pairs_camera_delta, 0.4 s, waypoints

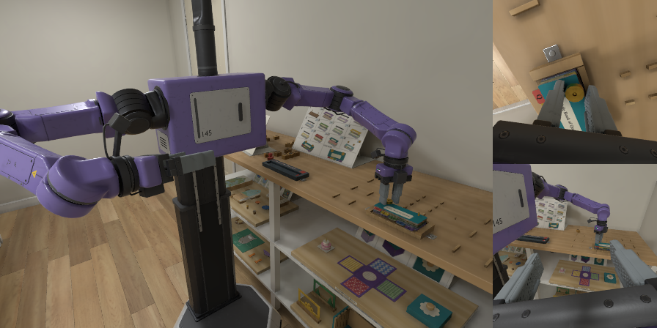R -106 -10 546, 72 -21 66, 67 0 -74, 94. L 473 118 902, 4 93 35, 100 -7 5, 31. Base. Camera 505, -5 -93 -35

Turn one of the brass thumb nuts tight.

R: position x=+0 y=+0 z=+0 | L: position x=+0 y=-1 z=+0 rotation rx=-0.3 ry=-6.8 rz=-2.5 grip=-31 | base forward=+0 left=+0 turn_left=+0.0
